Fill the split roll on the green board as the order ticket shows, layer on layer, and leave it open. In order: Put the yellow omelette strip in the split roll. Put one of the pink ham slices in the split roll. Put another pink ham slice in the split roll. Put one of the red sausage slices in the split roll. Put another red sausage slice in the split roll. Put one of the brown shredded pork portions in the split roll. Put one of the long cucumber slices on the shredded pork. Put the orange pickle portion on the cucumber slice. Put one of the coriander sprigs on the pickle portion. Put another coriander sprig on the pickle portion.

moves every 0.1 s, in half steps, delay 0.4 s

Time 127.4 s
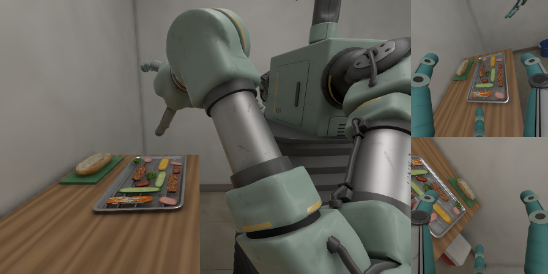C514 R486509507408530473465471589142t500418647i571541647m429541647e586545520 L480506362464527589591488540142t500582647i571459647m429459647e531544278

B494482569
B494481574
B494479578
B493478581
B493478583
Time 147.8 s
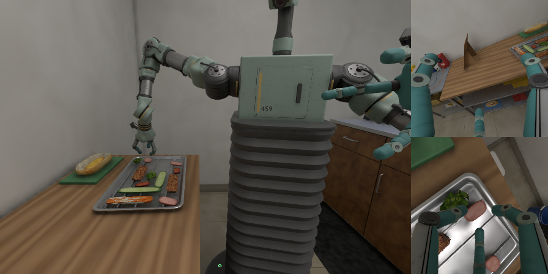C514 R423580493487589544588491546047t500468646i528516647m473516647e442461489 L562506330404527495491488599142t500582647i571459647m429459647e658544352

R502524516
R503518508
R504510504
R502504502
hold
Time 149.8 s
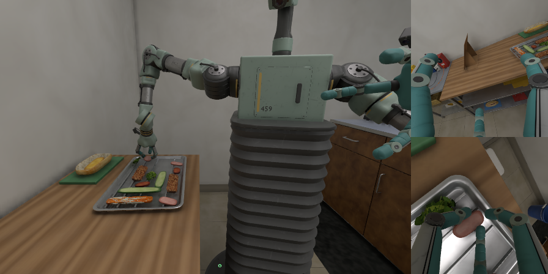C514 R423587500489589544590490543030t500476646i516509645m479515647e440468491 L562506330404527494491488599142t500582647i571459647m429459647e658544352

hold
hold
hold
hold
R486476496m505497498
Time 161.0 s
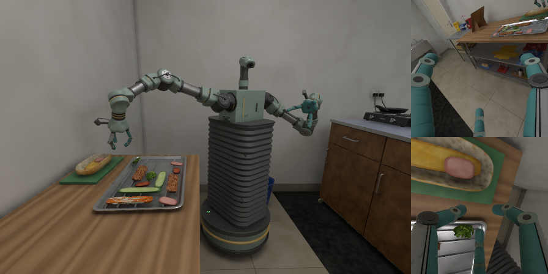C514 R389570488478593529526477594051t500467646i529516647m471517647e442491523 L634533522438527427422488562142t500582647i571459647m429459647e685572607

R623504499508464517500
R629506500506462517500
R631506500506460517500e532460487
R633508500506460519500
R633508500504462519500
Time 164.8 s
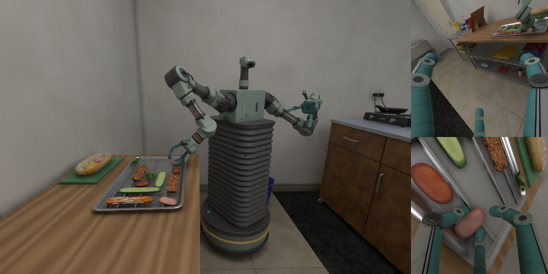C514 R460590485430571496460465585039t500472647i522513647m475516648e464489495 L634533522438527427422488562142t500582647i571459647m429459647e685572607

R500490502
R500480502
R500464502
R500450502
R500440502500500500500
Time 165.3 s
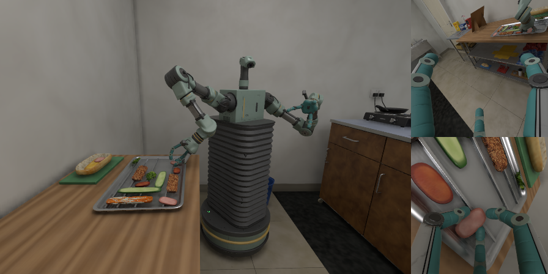C514 R460590485430571496460465585034t500473647i518511645m476515647e464489495 L634533522438527427422488562142t500582647i571459647m429459647e685572607

R500440504
R500456504
hold
hold
R500496502
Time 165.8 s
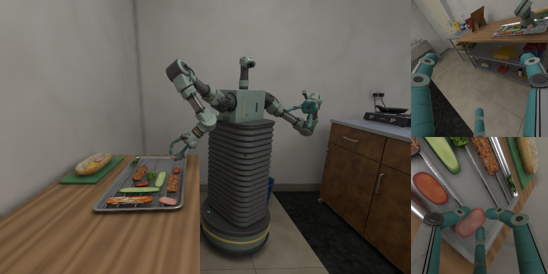C514 R460582484430571496460465585034t500473647i517510645m477515647e465482498 L634533522438527427422488562142t500582647i571459647m429459647e685572607

hold
B501499499
B507494494
B519484484
R498502496 B530474474
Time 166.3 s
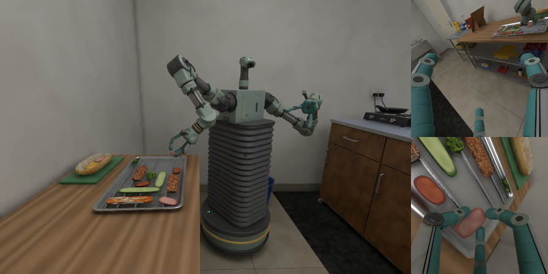C514 R460578485430571496460465585034t500473647i517510645m477515647e466477501 L634534522438527427422488562142t500582647i571459647m429459647e685572607

B537467468
B538466468
B533471472
B522481481
B509492492
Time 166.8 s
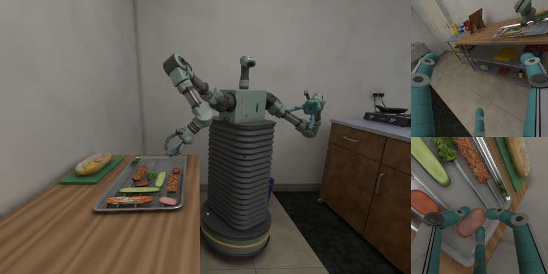C514 R453577480429571499464465587034t500473647i517510645m477515647e461477496 L630533508434527430426488566142t500582647i571459647m429459647e684572593

hold
hold
hold
hold
hold
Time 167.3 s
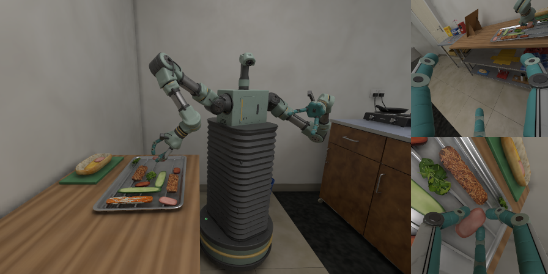C514 R443578470430571505470465589034t500473647i517510645m477515647e450476486 L620534485429527435431488571142t500582647i571459647m429459647e681572564

hold
hold
hold
Rm504494498
hold
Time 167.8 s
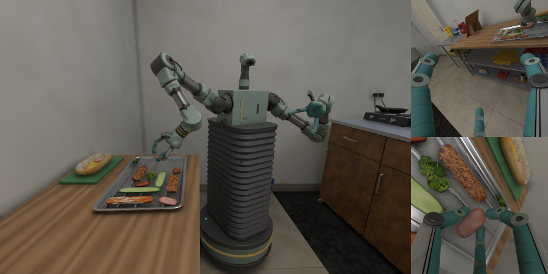C514 R443578470430571505470465589034t500473647i517510645m477515647e450477486 L620534486429527435430488571142t500582647i571459647m429459647e681572564

hold
R496496500500498500500
R476492495500492500500
R453486487500482498500
R426480476498470496500
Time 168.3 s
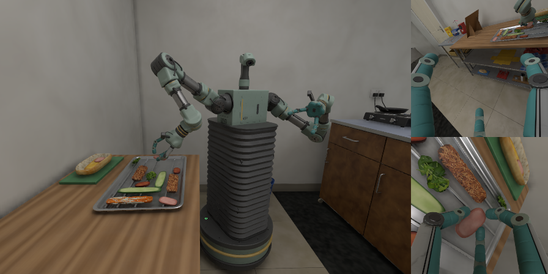C514 R443578470430571504470465589034t500473647i517510645m477515647e450477486 L620533486429527435430488571142t500582647i571459647m429459647e681572565

R407476468498462496500
R395474464500458496500
R389472462500456496500
R387472462500456496500
R387472462500456496500
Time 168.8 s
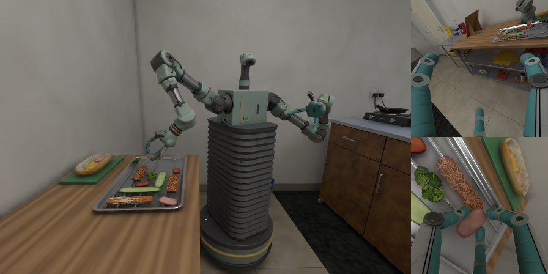C514 R434576467431572496459466585034t500473647i517510645m477515647e449473491 L620533486429527435431488571142t500582647i571459647m429459647e681572564

R391474466502456496500
R397474469502456496500e487496543
R404476473502454496500e488500533
R410478476502454496500
R418480481502454496500
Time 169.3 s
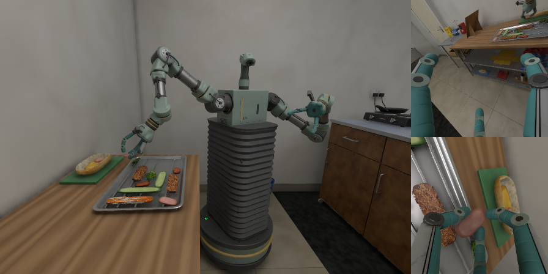C514 R410571458438574475433467567034t500473647i517510645m477515647e445467508 L620533486429527435431488571142t500582647i571459647m429459647e681572564

R423482486502456496500
R433486491502456496500
R438488495502456496500
R447490502502454496500
R453492507502454498500
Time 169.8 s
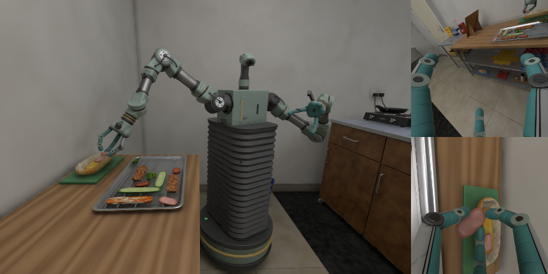C514 R390567452452577458414468540034t500473647i517510645m477515647e442467515 L620533486429527435430488571142t500582647i571459647m429459647e681572564

R460494514504454498500
R464496516504456498500
R470498521504456498500
R474502521504456498500
R475506523504456498500
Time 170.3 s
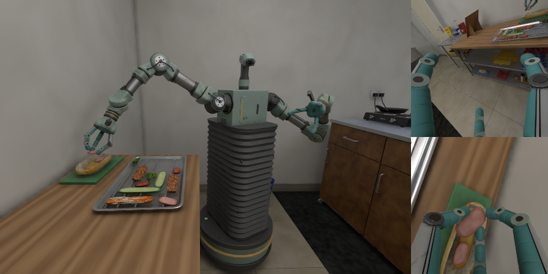C514 R377565451470579447405470508034t500473647i517510645m477515647e438472515 L620533486429527435431488571142t500582647i571459647m429459647e681572564

R475512523506456501500
R478520522504458500500
R480528518504464500500
R487536513504472500500
R491538509502482500500
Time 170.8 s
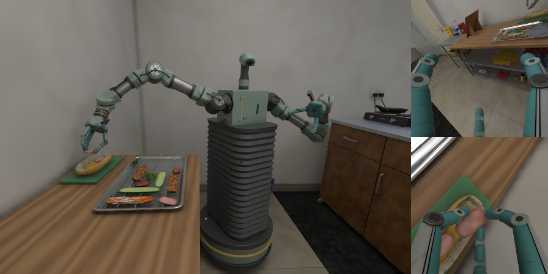C514 R371566455490581443407471476034t500473647i517510645m477515647e432482518 L620533486429527435430488571142t500582647i571459647m429459647e681572564

R497528506502490500500
hold
hold
hold
hold
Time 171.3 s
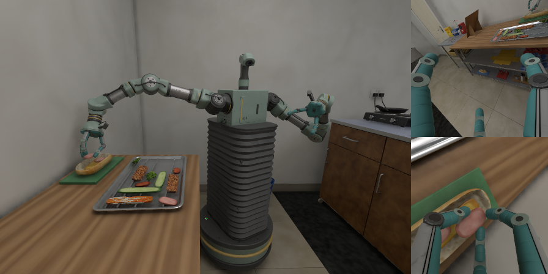C514 R368573458503583444415472454034t500473647i517510645m477515647e426497517 L620533486429527435430488571142t500582647i571459647m429459647e681572565

hold
R504510500
R508522499498500500500
R510526499
R506520501t500504499m502496499
Rt500501500m501499500
Rt500499500i501500500m499500500
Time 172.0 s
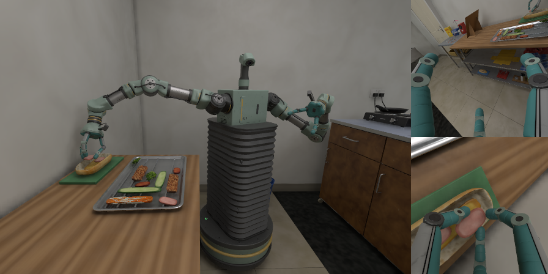C514 R368575458503583444416472454034t500473647i517510645m477515647e426499517 L620533486429527435430488571142t500582647i571459647m429459647e681572565

Rt500498500i502501500m498501500
Rt500497499i504502500m497501499
Rt500496499i504503500m496502499
R500498502t500495500i508505501m495502500
Rt500497500i507504501m498500500
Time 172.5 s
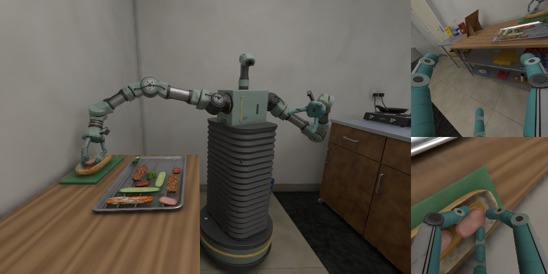C514 R369579458503583444416472454035t500472647i517510645m476516647e425501517 L620533486429527435430488571142t500582647i571459647m429459647e681572565

Ri506503501m499499500
Ri504502501
R504492502
R510472501500502500500
R520446498500506500500
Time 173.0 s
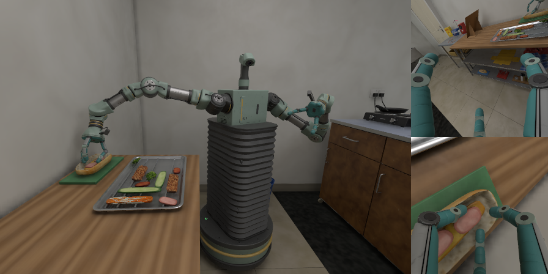C514 R369579458503583444416472454048t500467647i525515646m471518647e425501517 L620533486429527435430488571142t500582647i571459647m429459647e681572565

R549428491500516500500e536396498
R580426483500524500500t500496500i504502500m496502500e555370496
R609438476500532500500t500489500i510506500m490505500e569364491
R624454469500536500500m491505500
R632470468500538498500
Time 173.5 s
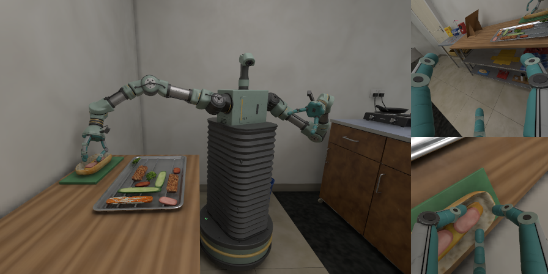C514 R370576457503583444415472455050t500467647i528517646m471517646e426497517 L620533486429527435430488571142t500582647i571459647m429459647e681572565

R634480468500538498500
R634488470500540498500
R634492472500542498500
R633494478500544498500
R630496484500544498500e532474487
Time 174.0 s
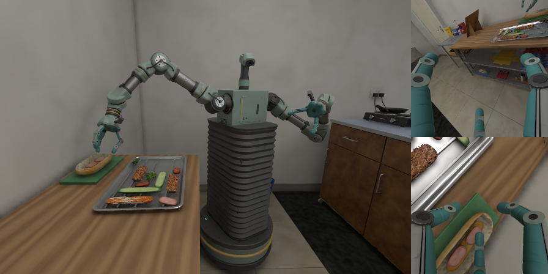C514 R391564451489583445407471476070t500457647i537522646m463521646e440469516 L621534486429527435430488571142t500582647i571459647m429459647e681572564

R625500494502546500500
R619502499502546500500
R610506508500546500500e508506465
R601510515500546500500e492522467
R592512526500546500500e486530462
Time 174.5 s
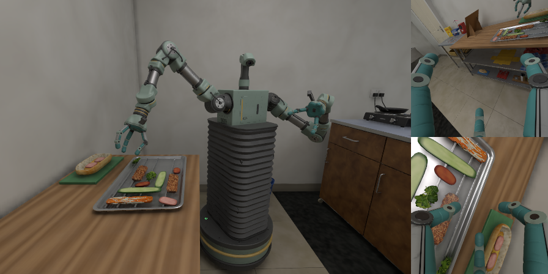C514 R420563444473583451404473506072t500456647i538522646m462522646e451458514 L620533486429527435430488571142t500582647i571459647m429459647e681572564

R585514533500546498500
R578516543500546500500
R571520548500548500500
R567524552500548500500
R565526553500546498500
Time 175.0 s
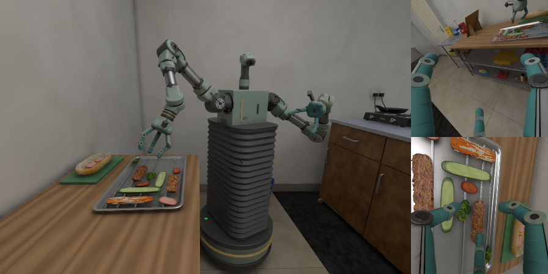C514 R444565445458583464412472538072t500456647i538522646m462522646e452460507 L620534486429527435430488571142t500582647i571459647m429459647e681572564

R561530553500544498500
R557534552500542498500
R548538543500536500500e522544430
R537540532500526500500e519544438
R522528520500516500500
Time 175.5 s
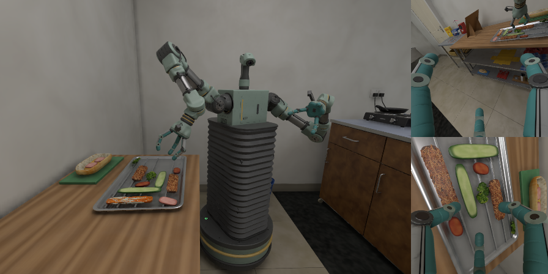C514 R459570455449583480430473566072t500456647i538522646m462522646e455465493 L621534486429527435430488571142t500582647i571459647m429459647e681572564

R509514511
hold
hold
hold
R488510501
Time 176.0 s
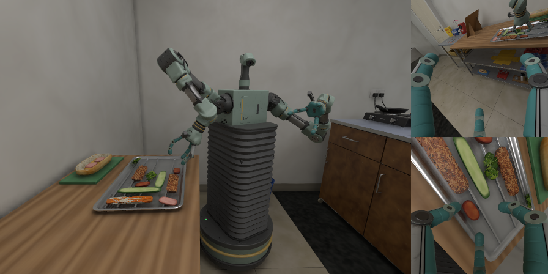C514 R469578464445583493448473581072t500456647i538522646m462522646e459474480 L621534486429527435430488571142t500582647i571459647m429459647e681572564

R476524501502498498500
R467534504
R467536504
R472534503
R476530501
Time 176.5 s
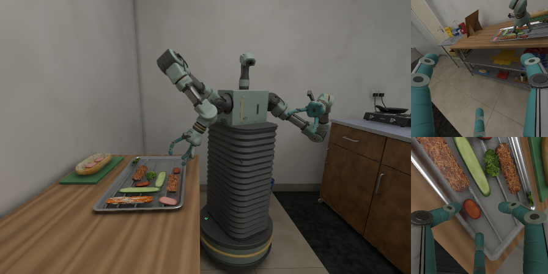C514 R469579464446584494449473582072t500456647i538522646m462522646e459474480 L620533486429527435430488571142t500582647i571459647m429459647e681572564

R484526502
R492520503
hold
hold
hold
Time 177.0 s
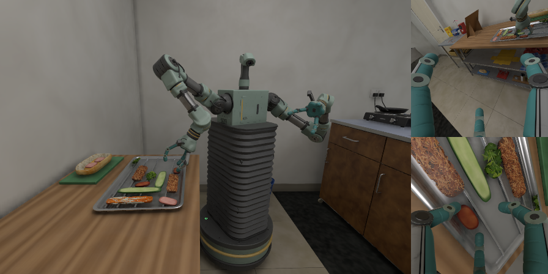C514 R463587464446584494448473581072t500456647i538522646m462522646e454480479 L620533486429527435430488571142t500582647i571459647m429459647e681572564

Rt500504500i497498500m504498500
Rt500512500i490494500m510494500
Rm510494500
R500498502t500499500i490494500m499500500
Rt500502499i499499499m502497499
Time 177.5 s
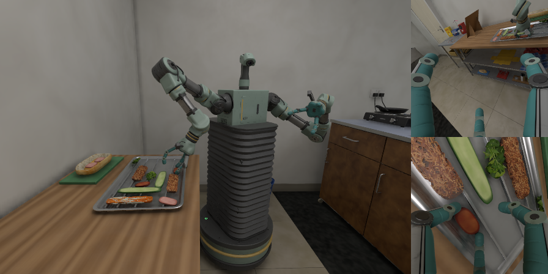C514 R462589464446584494448473581072t500456646i538522646m462522646e453483478 L620533486429527435430488571142t500582647i571459647m429459647e681572564

Rt500506499i498498499m505494499
R500498502t500507499
R500490502
R500482502
R500466502
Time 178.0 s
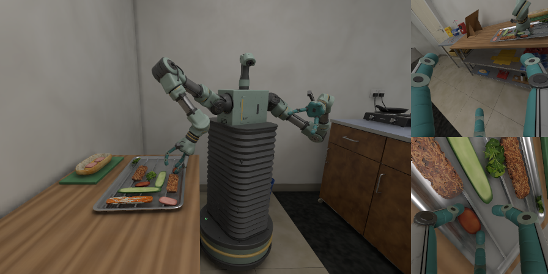C514 R462590464446584494448473581056t500462647i528516646m468521647e453483478 L620533486429527435430488571142t500582647i571459647m429459647e681572564

R500452502
R500440502
R500438502
R500456502
R500476502
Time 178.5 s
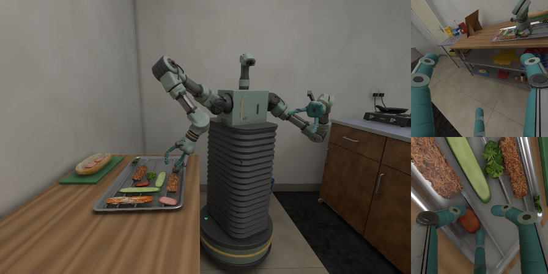C514 R462587464446584494448473581051t500466646i527515646m470519647e454481480 L620534486429527435430488571142t500582647i571459647m429459647e681572564

hold
hold
hold
R479478504
R457462507
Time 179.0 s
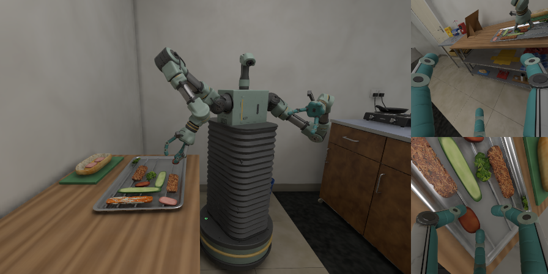C514 R462577464446584494448473581050t500466646i527515646m470519647e455472486 L620533487429527435430488571142t500582647i571459647m429459647e681572564

R420456511500502500500e488452575
R394462515
R373474516
R366480516500502502500
R361486517
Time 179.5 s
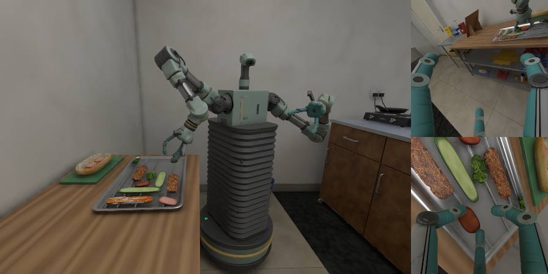C514 R459575464446584494448473581050t500466646i527515646m470519647e454469490 L620534486429527435430488571142t500582647i571459647m429459647e681572564

R361488517500504502500
R361490517
R363488517
R363488517500502502500
R363488517
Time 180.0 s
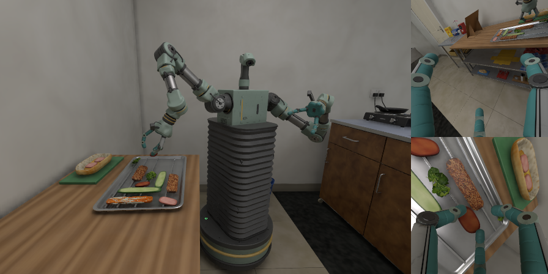C514 R433569468446584495449473582050t500466646i527515646m470519647e449462508 L620533486429527435430488571142t500582647i571459647m429459647e681572565

R363490517500502502500
R361490517
R363498517498502500500
R368508516
R382530515500502502500
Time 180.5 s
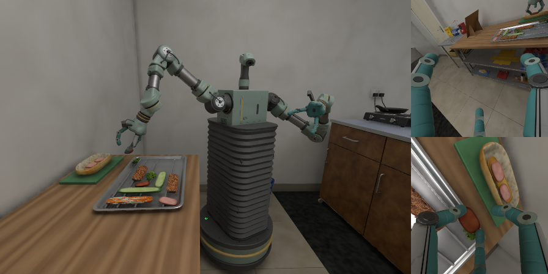C514 R402568471446584496451472583050t500466646i527515646m470519647e444464517 L620533486429527435431488571142t500582647i571459647m429459647e681572564

R402548511500502502500
R437556509
R467552504
R487534505
hold
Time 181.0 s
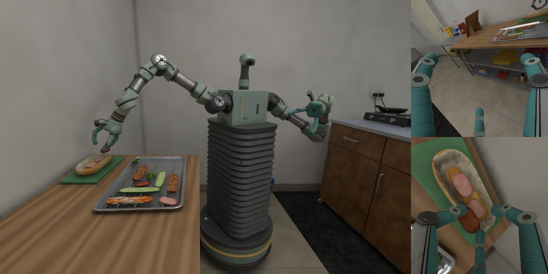C514 R373569475446584497452473584050t500466646i527515646m470519647e436473520 L620533486429527435431488571142t500582647i571459647m429459647e681572564

hold
hold
hold
R506498503
R508498505m503497499
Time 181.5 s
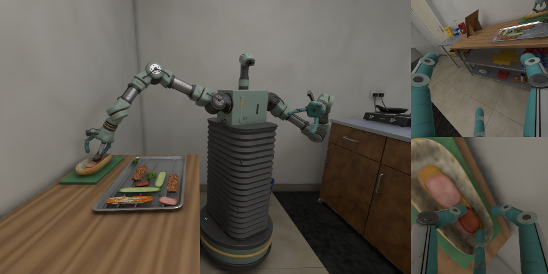C514 R364579476446584497453472584050t500466646i527515646m470519647e432483517 L620533486429527435430488571142t500582647i571459647m429459647e681572565

R507498507t500499500i503502500m500499499
Rt500493500i508505501m494502500
Rt500489500i512507501m490504500
R502496502t500490500i510506501
Rm494503500
hold
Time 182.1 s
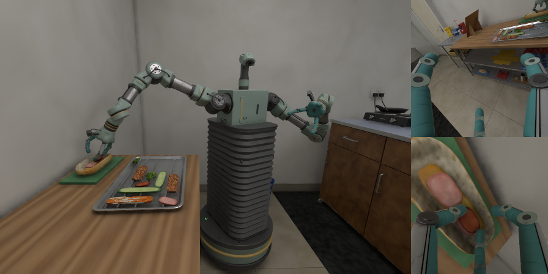C514 R365579476445584497453473584051t500466646i528515646m470519647e432482517 L620533486429527435430488571142t500582647i571459647m429459647e681572565

hold
R502492502
R504472500
R513450493t500504500i496498500m504498500
R534432480500502498500t500512500i489494500m510494500
R560432464500504498500m510494500
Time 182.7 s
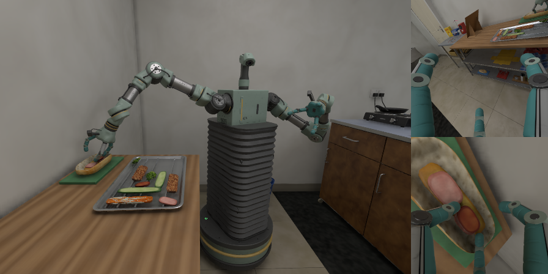C514 R366579477446584497453472584074t500455646i539522647m461523647e432482517 L620533486429527435430488571142t500582647i571459647m429459647e681572565

R582450449500506498500t500512500i489494500m510494500
R597472440500508498500t500502500i497498499m503498499
R604494435500508496500t500503500i495497499m505497499e527484453
R606504433500508496500t500501500i499500500m501499500e524494448
R606510433500506496500t500504499i495497499m504498499
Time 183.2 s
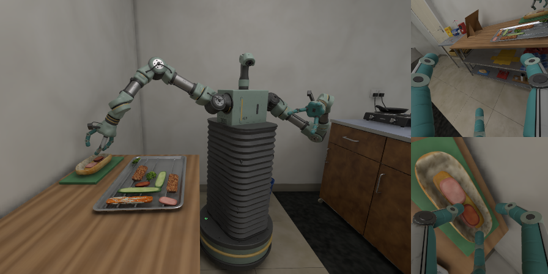C514 R370570473446584498454473584057t500464646i532518647m468519647e436476518 L620533486429527435430488571142t500582647i571459647m429459647e681572565

R606510433500506496500t500502500i498499500m501499500
R606512435500506496500t500502500i497498500m503499500
R606510433500508496500t500502500i497498500m503498500
R606512435500508496500t500501500i499500500m500500501
R606512433500508496500t500503499i497498499m503498499
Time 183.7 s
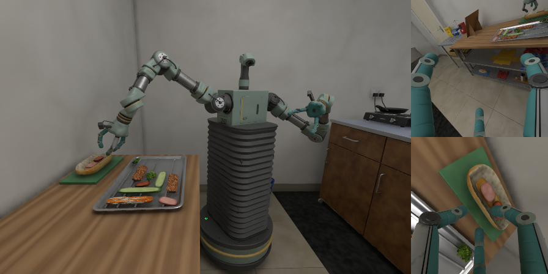C514 R392568459448585501458473587044t500470646i526515646m473515646e442471508 L620534486429527435430488571142t500582647i571459647m429459647e681572564

R606512435500506496500t500500501i502501501m499501501
R604512435500506496500
R601518439500506496500
R593522442498506496500t500499500
R573530456498506498500
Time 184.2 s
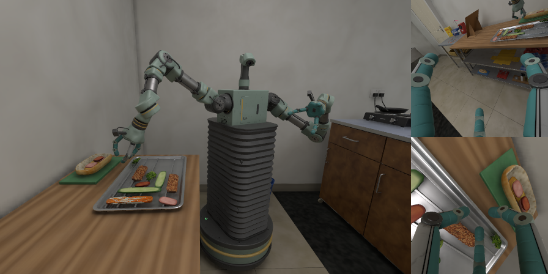C514 R415571443450586505462473589038t500472646i522513646m476514646e447473494 L620533486429527435430488571142t500582647i571459647m429459647e681572564

R552532467498504498500
R530524485
hold
hold
hold
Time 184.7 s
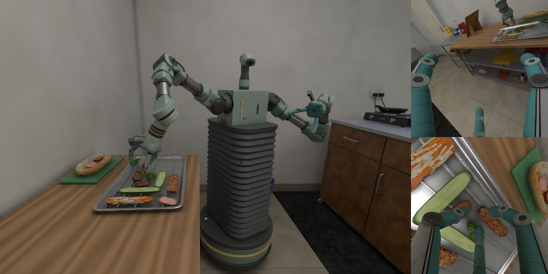C514 R436576429452587507466474590040t500472647i524514647m475514647e455479479 L620534486429527435430488571142t500582647i571459647m429459647e681572564

hold
hold
hold
R485516504
R469536507
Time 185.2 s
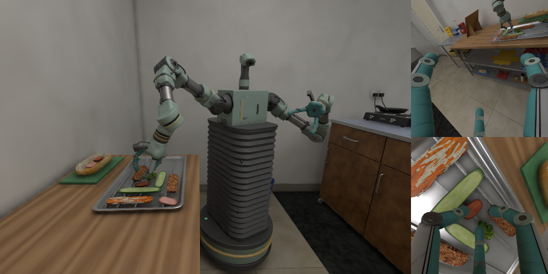C514 R439579427453588507467474591040t500471647i524514647m475514647e456482476 L620533486429527435430488571142t500582647i571459647m429459647e681572564

R461550510
R465548508
R477536506
R489524505
R498510502
R502504504
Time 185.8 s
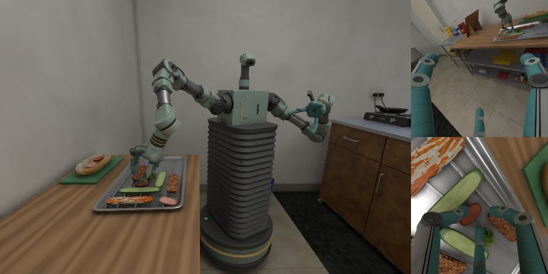C514 R435585428453588507467474591040t500471647i524514647m475514647e454486476 L620533486429527435430488571142t500582647i571459647m429459647e681572564

hold
Rt500503501i496497500m504497500
R500498502t500510501i495497500m509494500
Rt500507500i495497500m505497500
Rt500499499i495497499m500500499
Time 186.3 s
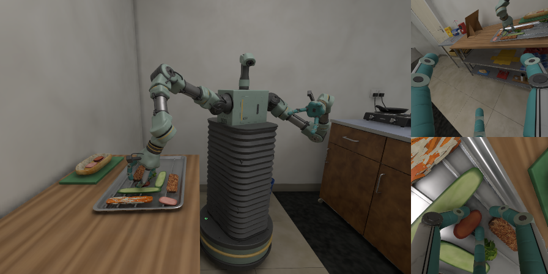C514 R432590428453588507467474591039t500472646i524514647m476514647e452490475 L621533486429527435430488571142t500582647i571459647m429459647e681572565

Rt500504498i498499499m504496498
Rt500507498i496498498m508493497
hold
R502488502t500507498
R502478502
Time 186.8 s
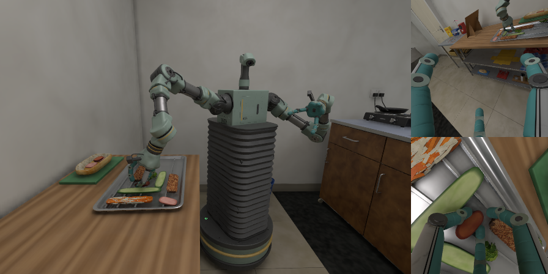C514 R433591428453588507466474591031t500476648i519511647m478514648e452490475 L620533486429527435430488571142t500582647i571459647m429459647e681572564

R502462502m505493497
R500450504
R500440504
R500438504
R502454502
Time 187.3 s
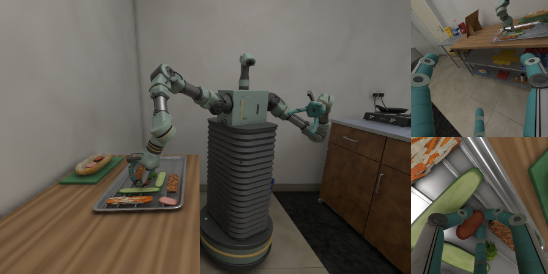C514 R432589428453588507466474591027t500477647i515509645m481514647e453489475 L620533486429527435430488571142t500582647i571459647m429459647e681572564

hold
Rm504492498
hold
hold
R495476511500492500500
